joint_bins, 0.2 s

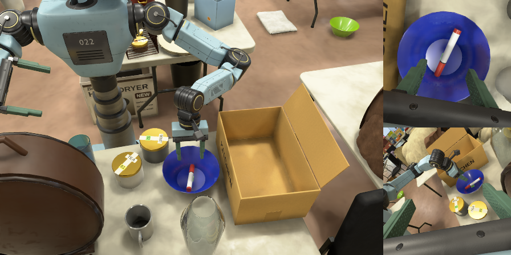R joints 62 30 -23 105 -73 84 2, 421 -70 452, -1 92 -39, 91 -15 -39, 110. L joints 43 58 -44 117 -120 91 43, 437 304 138, 26 -2 -96, -5 -100 0, 64. Torso joints 229. Camera 1060 217 967, -67 10 -74, 14 99 0

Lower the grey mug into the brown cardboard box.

128 128 128 128 128 128 128 255 142 118 129 125 132 141 127 197 128
